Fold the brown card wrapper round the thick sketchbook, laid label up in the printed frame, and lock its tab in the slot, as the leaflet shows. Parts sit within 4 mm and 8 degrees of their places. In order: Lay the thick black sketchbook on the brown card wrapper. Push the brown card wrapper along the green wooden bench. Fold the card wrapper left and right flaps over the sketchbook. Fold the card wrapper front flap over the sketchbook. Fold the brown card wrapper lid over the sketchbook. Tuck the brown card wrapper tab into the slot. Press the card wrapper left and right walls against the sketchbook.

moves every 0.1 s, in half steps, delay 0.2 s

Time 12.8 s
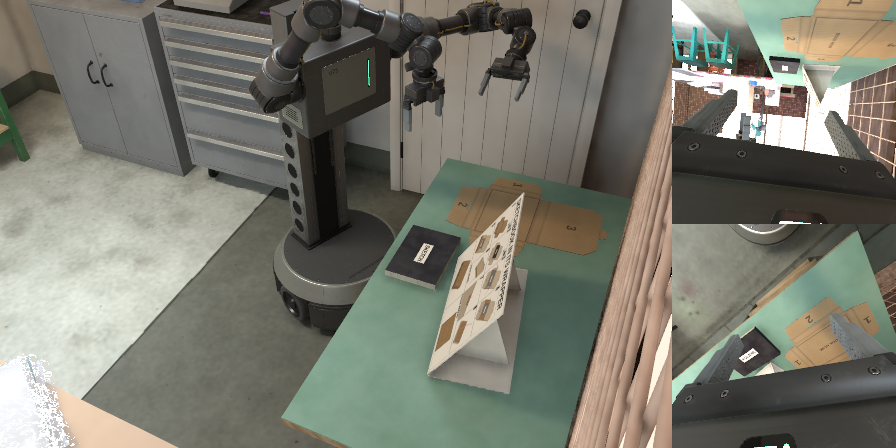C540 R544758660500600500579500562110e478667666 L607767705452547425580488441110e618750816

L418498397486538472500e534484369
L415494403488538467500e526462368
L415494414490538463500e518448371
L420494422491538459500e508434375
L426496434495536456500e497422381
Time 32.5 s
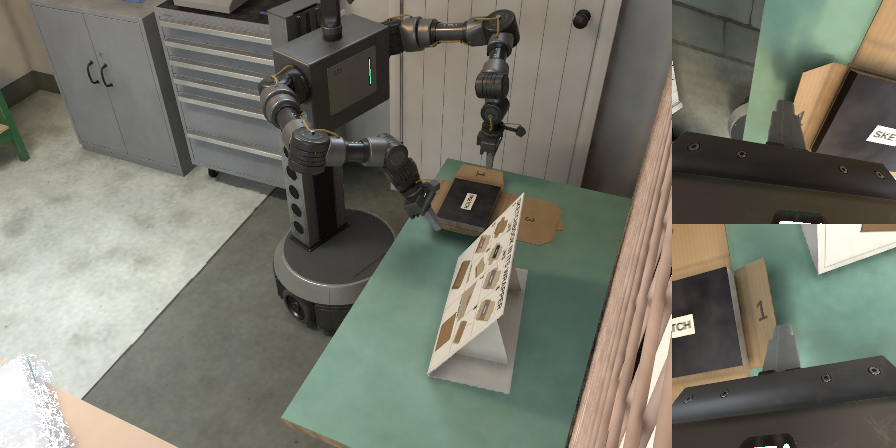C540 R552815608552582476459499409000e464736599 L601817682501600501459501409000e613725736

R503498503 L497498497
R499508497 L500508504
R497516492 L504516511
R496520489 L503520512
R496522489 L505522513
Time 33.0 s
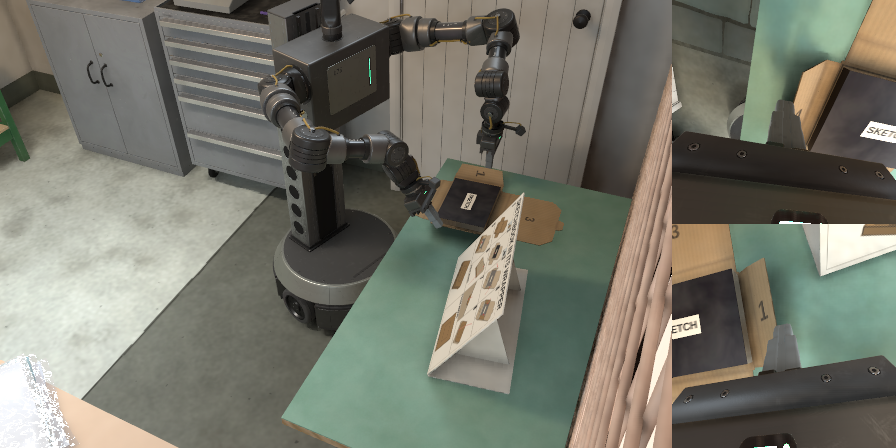C540 R553814609552582476459499409000e464735600 L601816681501600501459501409000e612724736

R496522489 L505522513
R494522489 L505524513
R495522487 L505524513
R495516491
L502506505
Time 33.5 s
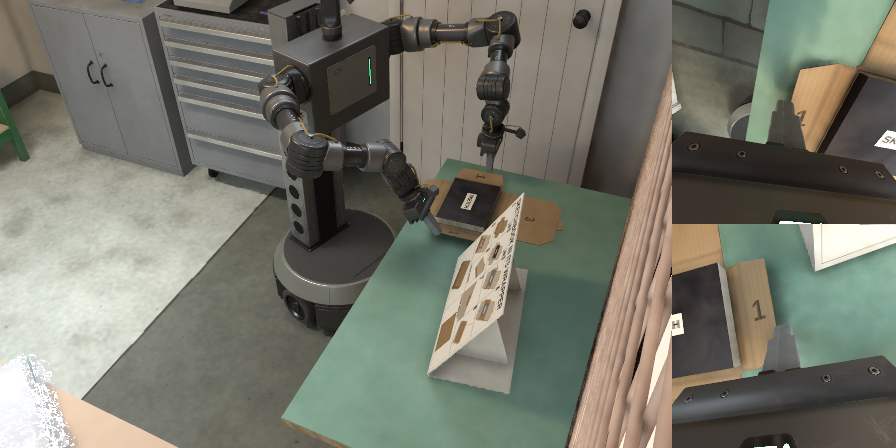C540 R551819606552582476459500409000e462739599 L602821684500600500459501409000e614728738

hold
L499500502
R500500500
R500504500 L500504500
R501510498 L500508500
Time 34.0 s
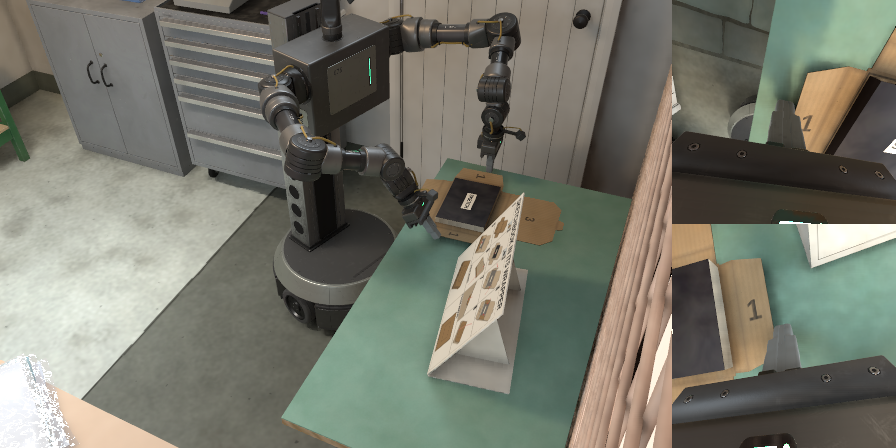C540 R551821605552582477459500409000e461741598 L602823685500600500459500409000e615729739

R500512500 L500510500
L500508500
hold
hold
hold
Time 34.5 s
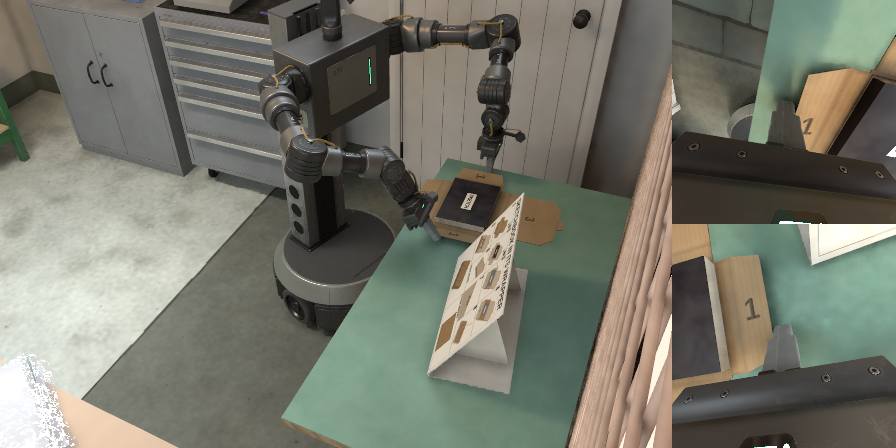C540 R551823605552582477459500409000e462742598 L603825685500600500459501409000e615730739

R502500505 L499500493
R505498509 L497498488
R506490511 L496488485
R504480511 L496480489
R506472511 L494472489
R507472514 L493472486
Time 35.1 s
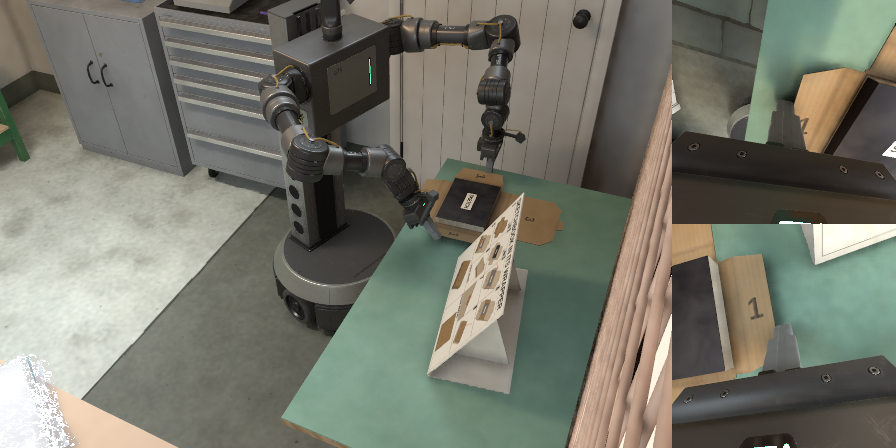C540 R552822606552582476459500409000e463742599 L602824683500600501459501409000e614730738

R508472517 L492472483
R510474517 L492474483
R509476519 L492476483
R511478520 L491476481
R512478523e518480508 L490476478
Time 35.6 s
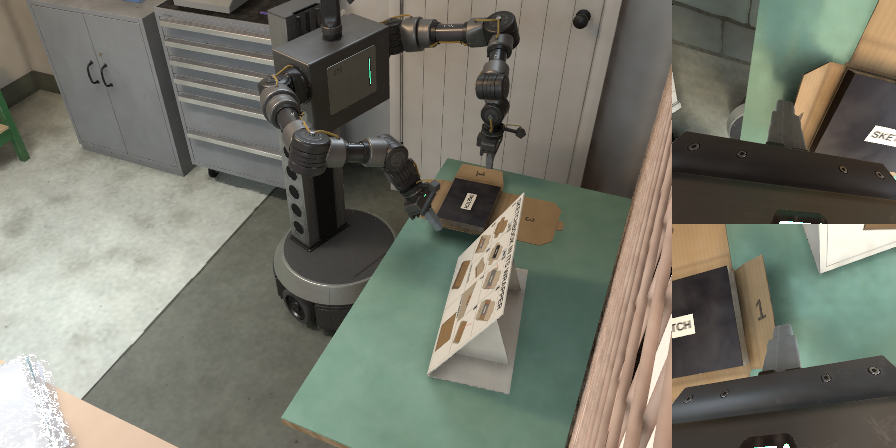C540 R553816609552582476459499409000e464737599 L601817681500600501459501409000e613726736

R511480524e520480509 L490478478
R511484524e520482509 L490482478e484480482
R511486526 L489484476e481478479
R513492530 L486490472e475476472
R514498532 L486498468e476488470
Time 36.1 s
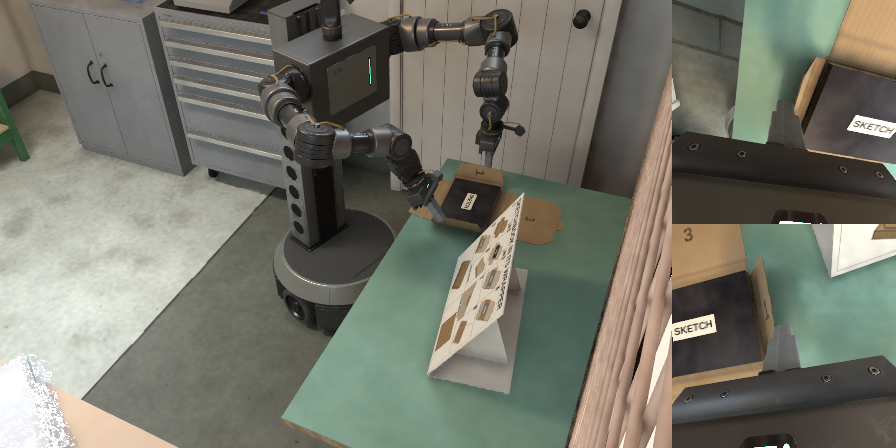C540 R555811613552582476459500409000e468733601 L599813676500600501459501409000e610723732

R515506535 L485508465
R515512535 L485512465
R515512530 L487514470
R513510525 L489512476
R510510522 L491512481
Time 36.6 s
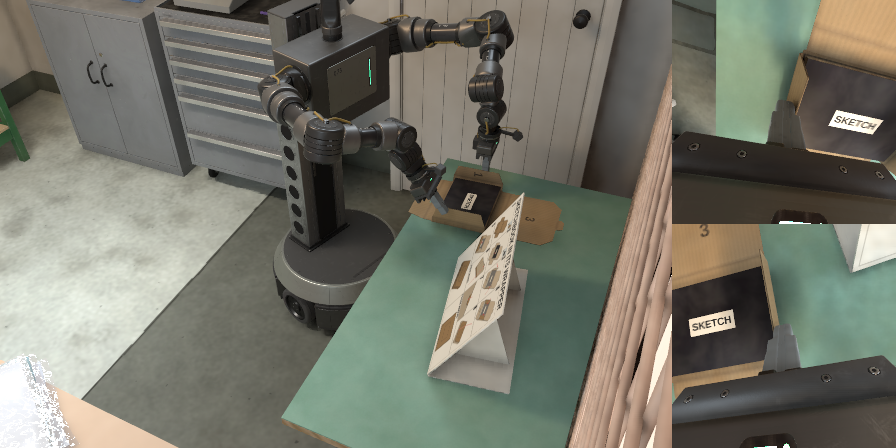C540 R558811621552582476459500409000e474732604 L595813669500600501459501409000e605721725

R509514519 L491512481
R508516517 L492514483
R507518514 L494516484
R505518509 L495516487
R504518506 L496516489
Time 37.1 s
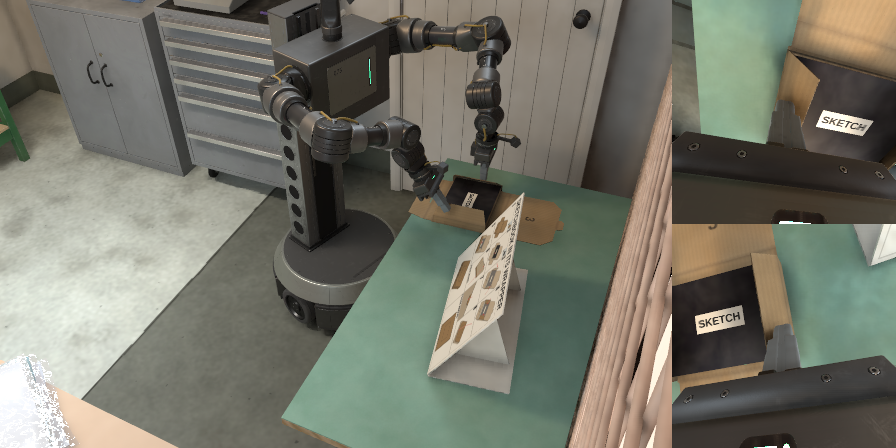C540 R561814626553582476459500409000e479734606 L593816664500600501459501409000e602723721

R503518503 L497516492
R502518501 L497514492498500499510
R501514498 L493510486497500501509
R499510497 L490504478497500503526
R499508497 L488502473495500502500
